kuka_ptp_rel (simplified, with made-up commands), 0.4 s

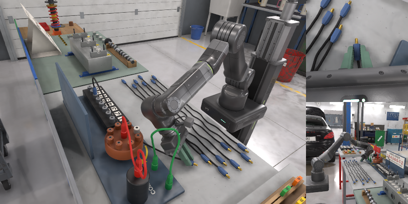R joints -17 56 48 38 88 69, 630 258 26, -33 54 -77, 85 53 0, 14. Torso joints 337. Base. Camera 1021 575 590, -47 -68 -57, -84 53 6

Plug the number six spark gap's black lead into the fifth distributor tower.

PTP_REL {A1 -4.01, A2 -3.25, A3 -6.20, A4 -16.05, A5 8.78, A6 -8.54}
GRIP(0.4)
